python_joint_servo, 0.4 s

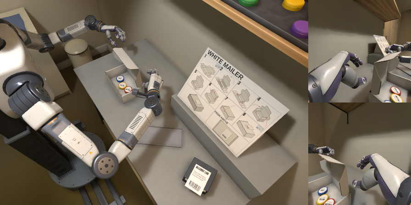R joints 22 52 -28 96 126 -36 -35, 566 -188 206, 11 80 -59, 79 29 54, 45, tips 15 17 125, 24 76 125, 6 77 125, -10 40 66, -21 39 59. L joints 25 36 -17 88 109 -53 -30, 588 155 207, 2 -81 -59, -75 38 -54, 42, tips 15 -18 124, 24 -74 126, 7 -75 125, -10 -40 66, -21 -39 59. Torso joints 745. Base. Camera 192 -782 997, 33 46 -82, 82 -57 0
right.servo_j([0.383, 0.900, -0.481, 1.678, 2.194, -0.621, -0.617])
right.gripper.move(0.045)
right.move_thumb(0.015, 0.017, 0.125)
right.move_index(0.024, 0.076, 0.125)
right.move_middle(0.006, 0.077, 0.125)
right.move_ring(-0.010, 0.040, 0.066)
right.move_little(-0.021, 0.039, 0.059)
left.servo_j([0.438, 0.624, -0.305, 1.540, 1.908, -0.918, -0.521])
left.gripper.move(0.042)
left.move_thumb(0.015, -0.018, 0.124)
left.move_index(0.024, -0.074, 0.126)
left.move_middle(0.007, -0.075, 0.125)
left.move_ring(-0.010, -0.040, 0.066)
left.move_little(-0.021, -0.039, 0.059)
torso.move(0.745)
base.move(0.000, 0.000, 0.000)

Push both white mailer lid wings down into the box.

right.servo_j([0.386, 0.896, -0.495, 1.693, 2.178, -0.600, -0.602])
left.servo_j([0.429, 0.621, -0.312, 1.560, 1.895, -0.902, -0.509])
left.gripper.move(0.044)
left.move_thumb(0.015, -0.017, 0.124)
left.move_index(0.024, -0.077, 0.126)
left.move_middle(0.007, -0.076, 0.125)
